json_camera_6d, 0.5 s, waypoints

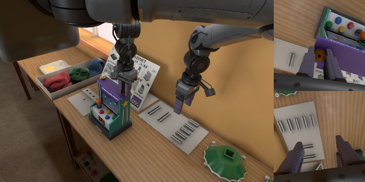R 190 63 710, -6 79 60, -71 39 -58, 68. L -55 3 780, -6 80 60, -81 -39 44, 22. Base. Camera 728, 6 -80 -60
{"right": {"position": [0.190, 0.063, 0.710], "rotation": [0.697, 0.465, -0.545, -0.714, 0.390, -0.581], "gripper": 0.068}, "left": {"position": [-0.055, 0.003, 0.780], "rotation": [-0.588, 0.460, -0.665, -0.807, -0.393, 0.441], "gripper": 0.022}, "base": [0.000, 0.000, 0.000]}

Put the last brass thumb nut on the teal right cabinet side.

{"right": {"position": [0.190, 0.063, 0.710], "rotation": [0.697, 0.467, -0.544, -0.714, 0.390, -0.581], "gripper": 0.068}, "left": {"position": [-0.054, 0.005, 0.781], "rotation": [-0.512, 0.494, -0.703, -0.857, -0.350, 0.378], "gripper": 0.037}, "base": [0.000, 0.000, 0.000]}
